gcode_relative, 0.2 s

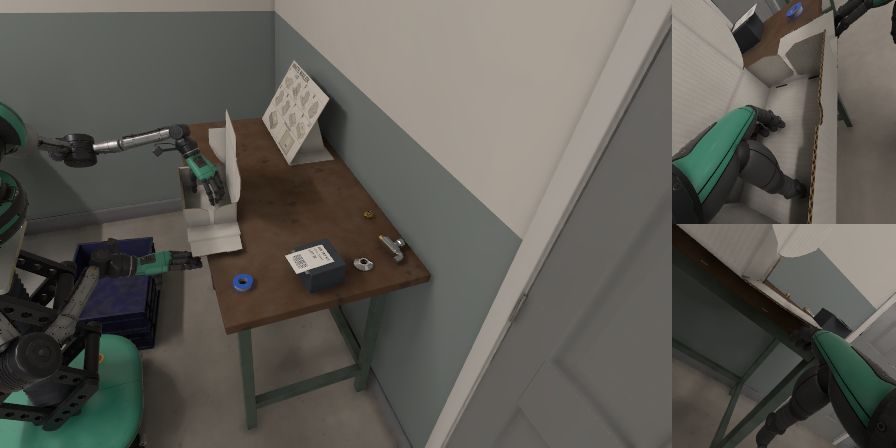R 443 -55 813, 51 2 -86, 86 4 51, 96, tips 15 -26 115, 21 119 116, 4 118 118, -12 119 114, -28 116 93. L 558 219 896, 0 -1 -100, -52 85 -1, 88, tips 15 3 125, 21 -99 126, 5 -102 124, -13 -100 121, -27 -98 105. Base. Camera 489 -1038 1771, 32 71 -63, 93 -35 8

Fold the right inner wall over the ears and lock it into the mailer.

T1 G91 G1 X3.2 Y1.5 Z22.7 A0.6 B-0.4 C-0.5 S96.0
T1 M100 (thumb) -0.1 2.1 0.5
T1 M100 (index) 0.0 -9.8 5.6
T1 M100 (middle) 0.3 -8.0 4.9
T1 M100 (ring) 0.0 -9.2 4.7
T1 M100 (little) -0.7 -8.8 6.3
T2 G91 G1 X0.0 Y0.0 Z0.0 A0.0 B0.0 C0.0 S89.0
T2 M100 (thumb) 1.0 -1.0 0.2
T2 M100 (index) 0.0 1.2 0.0
T2 M100 (middle) -0.1 0.9 0.0
